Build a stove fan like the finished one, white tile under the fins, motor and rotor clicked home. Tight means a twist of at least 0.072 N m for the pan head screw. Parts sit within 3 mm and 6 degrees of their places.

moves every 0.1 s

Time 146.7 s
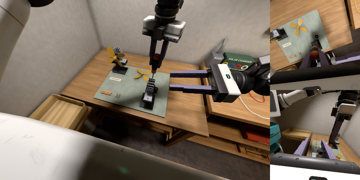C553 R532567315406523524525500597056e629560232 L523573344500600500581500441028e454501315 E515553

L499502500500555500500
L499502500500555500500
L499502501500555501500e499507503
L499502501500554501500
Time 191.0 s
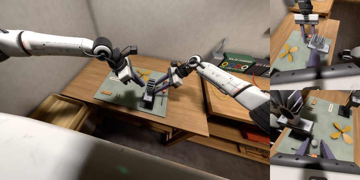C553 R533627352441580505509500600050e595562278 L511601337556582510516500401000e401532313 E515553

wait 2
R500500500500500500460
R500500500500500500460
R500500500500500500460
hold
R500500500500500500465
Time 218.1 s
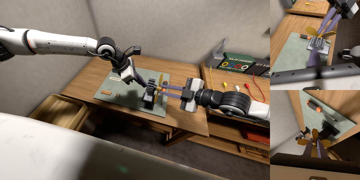C553 R533600330439552560478561424020e629551240 L513601336557582507511501401000e403532314 E515553

R504501501 L494501502
R503501500 L496500501
R503500500
hold
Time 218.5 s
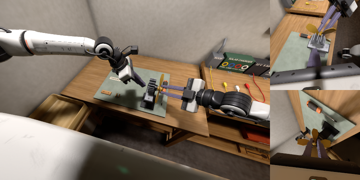C553 R534600330439552560477561424020e629551239 L512601337557582506511500401000e402532313 E515553

hold
hold
hold
R501500500500500499526
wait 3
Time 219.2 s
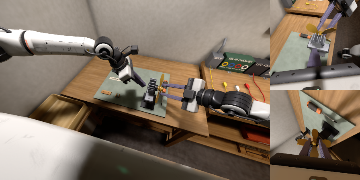C553 R535601330439552560478561424045e629551239 L512601337557582506511500401000e402532313 E515553

hold
hold
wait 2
R504499498 L496499502500500500540
R509497495 L491497503500500500540
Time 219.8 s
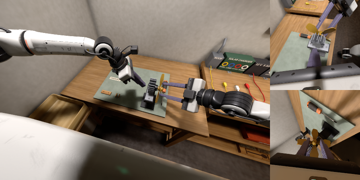C553 R535600330440552560478562424046e630550239 L511601337557582506511500401000e401532313 E515553

R516495492500500501500e506487485 L485491504500500500540
R524494489e508480479 L480486505500500500540
R533491488 L475480507500500500540
R539489488 L472476508
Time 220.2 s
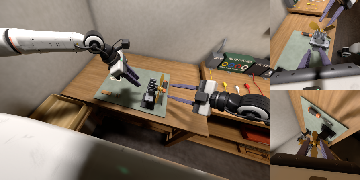C553 R546598326439552560477561424046e633543229 L502596340557582506511500401046e394531308 E515553

R541488488 L473473508
R538489489 L476475507
R527493492 L483482505
R515496496 L490490503
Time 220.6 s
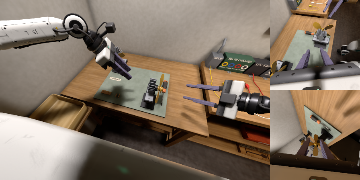C553 R561593321439552560477561424046e635540215 L492585343557582506511500401046e388529303 E515553

R507498499 L495496501
hold
R500500500 L500500500
hold
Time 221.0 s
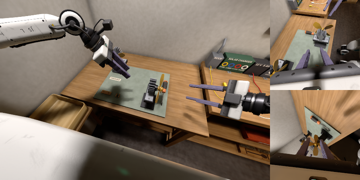C553 R563593321439552560477561424046e635540214 L491584343557582506511500401046e387529302 E515553

hold
hold
hold
hold
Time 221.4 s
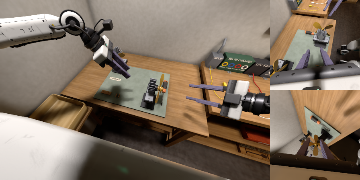C553 R563593321439552560477561424046e635540214 L491584343557582506511500401046e387529302 E515553

hold
hold
hold
hold
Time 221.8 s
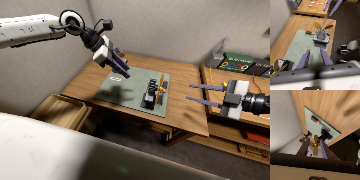C553 R563593321439552560477561424046e635540214 L491584343557582506511500401046e387529302 E515553

done
